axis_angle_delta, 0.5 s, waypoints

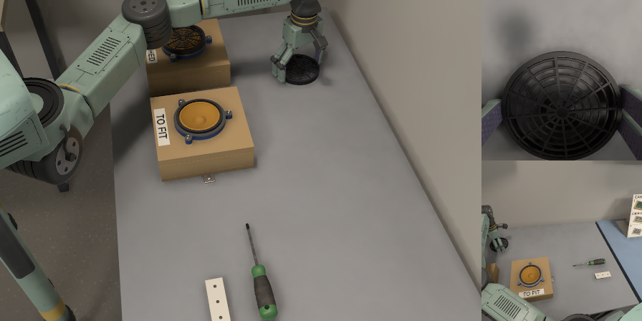R 885 19 9, 0 -1 -100, -99 15 0, 108. Base. Camera 124 -688 873, 40 50 -77, 78 -63 0

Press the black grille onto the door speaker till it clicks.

position: -0.9 -0.1 1.4; gripper: 9.8
base: 0.0 0.0 0.0
